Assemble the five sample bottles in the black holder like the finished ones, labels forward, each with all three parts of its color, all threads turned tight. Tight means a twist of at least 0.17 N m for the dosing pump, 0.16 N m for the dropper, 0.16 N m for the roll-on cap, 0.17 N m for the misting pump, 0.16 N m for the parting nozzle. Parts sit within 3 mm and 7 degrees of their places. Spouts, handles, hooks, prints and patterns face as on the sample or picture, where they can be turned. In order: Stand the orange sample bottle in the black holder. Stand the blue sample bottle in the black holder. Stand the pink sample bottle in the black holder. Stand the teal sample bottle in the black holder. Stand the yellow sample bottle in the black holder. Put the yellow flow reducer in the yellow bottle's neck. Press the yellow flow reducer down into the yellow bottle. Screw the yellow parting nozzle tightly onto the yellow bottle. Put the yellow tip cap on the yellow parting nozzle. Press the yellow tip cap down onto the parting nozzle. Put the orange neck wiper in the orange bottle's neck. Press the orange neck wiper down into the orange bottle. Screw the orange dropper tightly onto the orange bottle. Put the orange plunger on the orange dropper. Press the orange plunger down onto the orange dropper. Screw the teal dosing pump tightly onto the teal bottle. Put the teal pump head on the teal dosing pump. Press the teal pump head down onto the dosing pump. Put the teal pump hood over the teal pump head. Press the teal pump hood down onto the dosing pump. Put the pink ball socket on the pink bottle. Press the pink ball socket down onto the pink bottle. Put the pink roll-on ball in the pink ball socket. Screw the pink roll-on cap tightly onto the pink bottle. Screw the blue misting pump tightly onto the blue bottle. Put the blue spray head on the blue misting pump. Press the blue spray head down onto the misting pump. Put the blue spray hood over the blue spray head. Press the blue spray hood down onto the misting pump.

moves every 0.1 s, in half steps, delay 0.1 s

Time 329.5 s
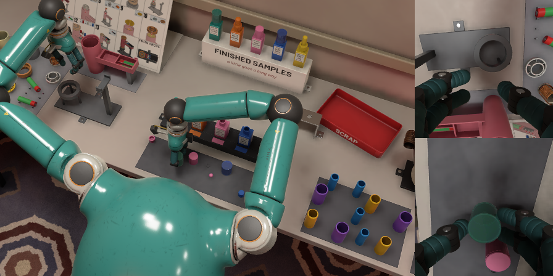C558 R485873474500600500522500598028t500476646i512521647m488520647e557798462 L398837533500600500413500550028t500523646i512478647m488478646e362803472

R500492500t500508498
R500476500t500506499
R500448503
R499422510500502500500
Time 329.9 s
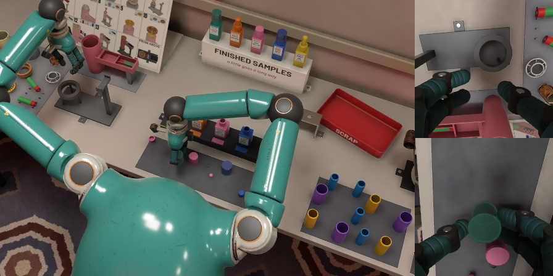C558 R485868474500600500522500598027t500477646i512521647m488520647e558795461 L398837533500600500413500550028t500523646i512478647m488478646e362803472

R498406531500504500500
R497402555500506500500e485462486
R495406584499510501500e470470494
R493416606499514501500e453482503
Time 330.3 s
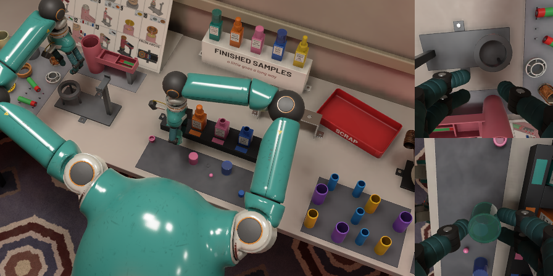C558 R485844488499600499528501596027t500477646i512521647m488520647e555788459 L398837533499600500413500550028t500523646i512478647m488478646e362803472

R493442615500514500500
R494472610500514500500t500506498i500495499m500496499
R495492592500512500500t500507498i500494499
R498502567500508500500
